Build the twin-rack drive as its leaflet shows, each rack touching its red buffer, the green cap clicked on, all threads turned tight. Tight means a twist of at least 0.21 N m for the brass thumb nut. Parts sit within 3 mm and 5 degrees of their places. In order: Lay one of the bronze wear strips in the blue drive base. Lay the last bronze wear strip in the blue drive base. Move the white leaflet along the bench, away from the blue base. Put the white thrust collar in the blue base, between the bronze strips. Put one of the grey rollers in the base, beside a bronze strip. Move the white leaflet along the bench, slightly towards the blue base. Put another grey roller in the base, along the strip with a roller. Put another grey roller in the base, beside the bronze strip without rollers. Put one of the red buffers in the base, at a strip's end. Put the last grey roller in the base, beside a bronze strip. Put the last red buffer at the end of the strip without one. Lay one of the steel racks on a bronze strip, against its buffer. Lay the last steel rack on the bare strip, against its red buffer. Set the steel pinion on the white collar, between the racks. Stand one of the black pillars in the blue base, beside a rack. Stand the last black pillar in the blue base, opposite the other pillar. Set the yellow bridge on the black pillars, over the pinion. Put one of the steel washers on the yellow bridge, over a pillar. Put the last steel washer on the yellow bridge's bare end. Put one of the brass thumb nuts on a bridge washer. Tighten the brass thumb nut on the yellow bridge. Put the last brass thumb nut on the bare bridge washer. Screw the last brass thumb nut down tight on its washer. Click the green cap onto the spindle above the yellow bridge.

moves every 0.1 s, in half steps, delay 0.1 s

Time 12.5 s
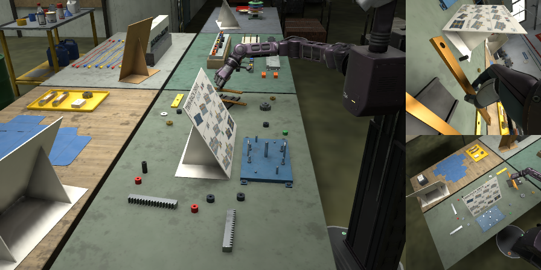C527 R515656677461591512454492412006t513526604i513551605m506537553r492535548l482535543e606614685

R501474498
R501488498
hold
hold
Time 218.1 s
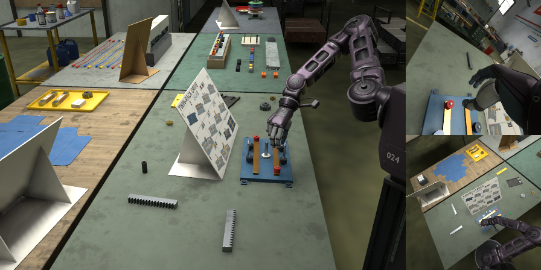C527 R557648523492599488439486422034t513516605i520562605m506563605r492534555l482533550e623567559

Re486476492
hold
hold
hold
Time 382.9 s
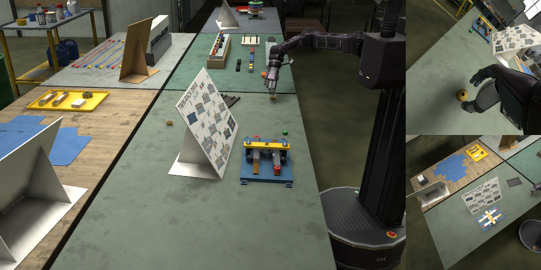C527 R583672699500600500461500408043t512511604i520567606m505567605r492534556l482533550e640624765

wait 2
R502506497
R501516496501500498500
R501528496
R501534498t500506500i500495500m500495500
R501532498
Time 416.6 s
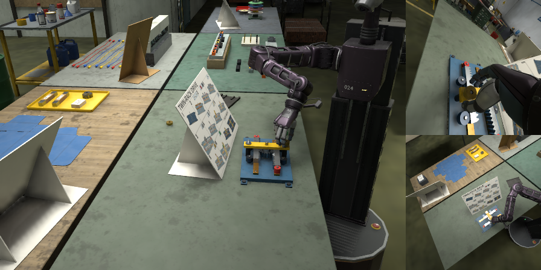C527 R569663549500600500434500425040t512513604i520566605m505566605r492534555l482533547e554607628

R502498501500444500500r500500501l501500501
R502500501500430500500l501500501
R502498501500420500500l500500501
R502498501500414500500l500500502
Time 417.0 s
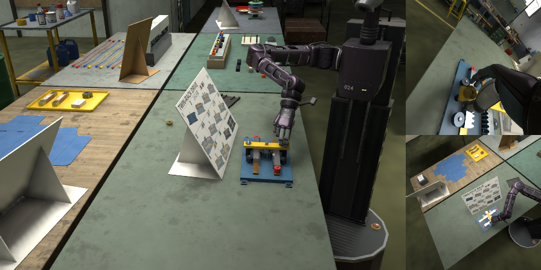C527 R569663549500600501468501405040t512513604i520566605m505566605r492534556l482533548e552608634

R502498501498412499500
R500500500497412500500
R500500500497412500500
R501500498500412500500
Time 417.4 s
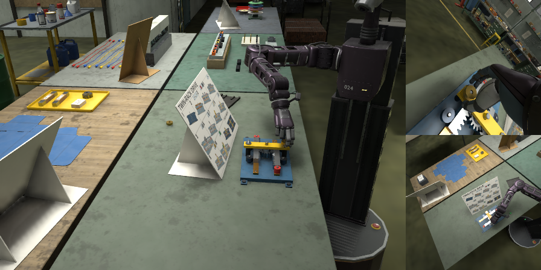C527 R569663549500600500526500404040t512513604i520566605m505566605r492534556l482533550e551612636

R503498500500416500500t500505500i500495500m500495500e510520462
R504498501500422500500
R504498501497442500500t500505500i500495500m500495500
R504498501500468500500t500504500i500494500m500495500
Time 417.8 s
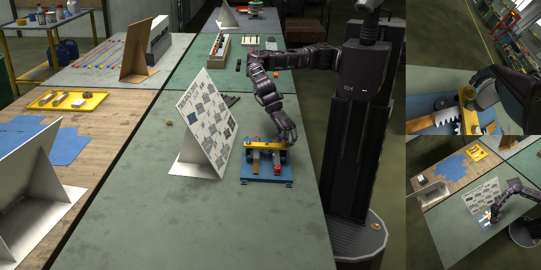C527 R569662549500600500569500428033t512516604i520562605m505562605r492534556l482533550e553615630

Rt500504500i500494500m500495500
Rt500504500i500494500m500495500
Rt500499500i500499500m500497500
Rt501511497i499493498m500495498r500500499l500500499
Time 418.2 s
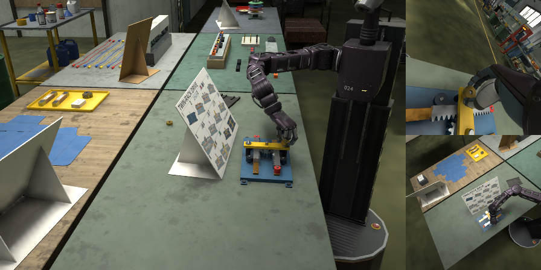C527 R569662549500600500579500438025t512519605i520557606m505557606r492534556l482533550e554616627

R502500501499504502500t502524492i498488496m500490495r500500497l500500498
R502500501499510502500t504532487i497483494m500485493l501500498
R502498501500520500500t504530488r500500497l501500498
R502498501500534500500t504530488i498482494m499485494l501500498
R502498501500544500500r500500498
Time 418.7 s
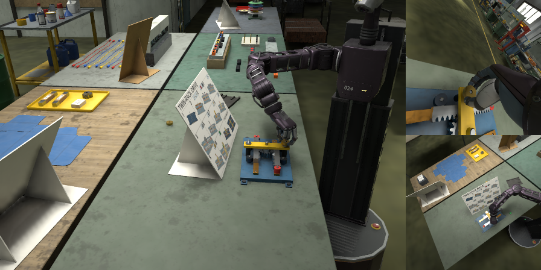C527 R569663549500600500572500431021t511522604i520555605m506556605r492534552l482533547e553615630

R502498501500550500500t507530487i497483494m499485493r500500498l500500498
R503498500500552500500e495474526
R503498500500554500500t511530488r500500498l500500498
R503498500500552500500
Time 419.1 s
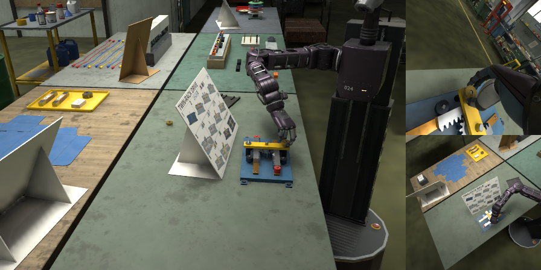C527 R569663549500600500545500411019t505523603i521553605m506556605r492533550l482533545e552611635

R500498500500550500500t515530487i497485494m498484493r500501498l500501498
R500498500499544502500t518530487
R500498500499532502500
R502498501500520500500t521530487r500501499l500501499
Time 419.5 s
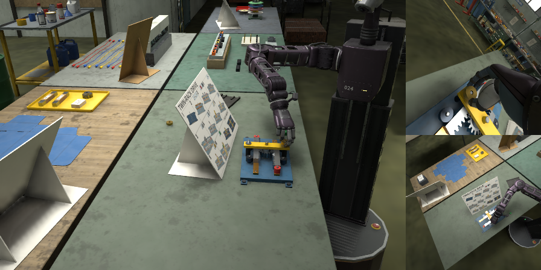C527 R569663549500600500516500401018t502524603i521552605m505556605r492534548l482534543e551608637

hold
Rt522531486m499483492
hold
Rt523531486i496485494r499501499
Rt515525492i497488496m499487495r500501500
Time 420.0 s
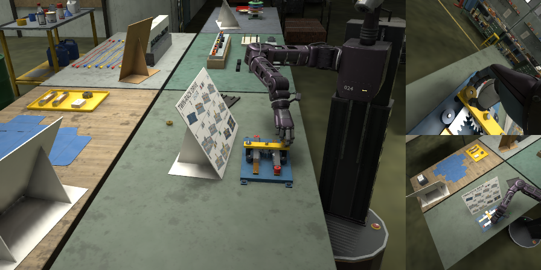C527 R569663549500600500511500401018t503523603i522552605m505556605r492536547l482535542e551608637

Rt507508499i499496499m500495499
Rt500499500i500501500m500501500r500499500
R502498501t500497500i500503500m500503500r500499500
Rt501495500i500505500m500504500
Rt506489501i500512500m500511500r500500503l501498502
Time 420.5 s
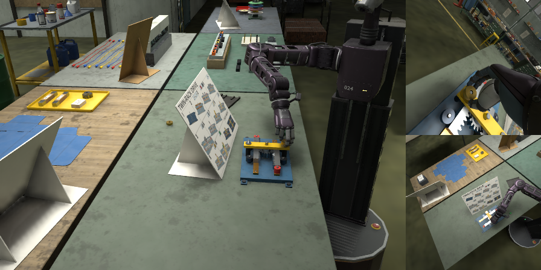C527 R569663549500600500510500401025t502520603i522556605m505560606r492535547l482535542e551608637

Rt508491501i498513499m500508499r500499503l500498504
Rt508496501i498507500m500503500r500499506l500499503
Ri498501500l500500505
hold
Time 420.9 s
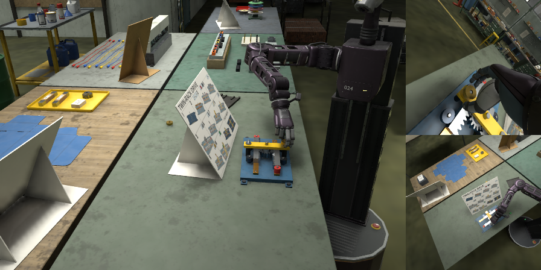C527 R569663549500600500510500400041t511513604i520567605m505566605r492534553l482533547e551608637

Rt502501500r500500502
Ri500499500
Rr500500501
Rl500500501
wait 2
R503494500498500506500t500498500i500502500m500501499
R504488501497500513500
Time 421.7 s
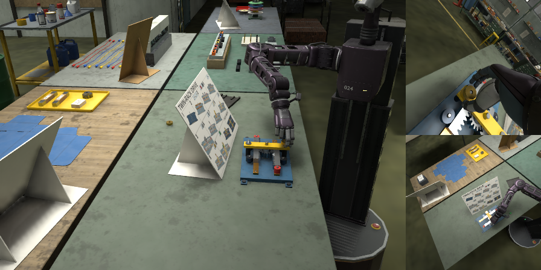C527 R569663549500600500510500401040t513513604i520565605m505566606r492534555l482533550e551608637

R506478502494500523500m500501500
R509470502494500533500
R510460503490502545500
R512452501485504554500
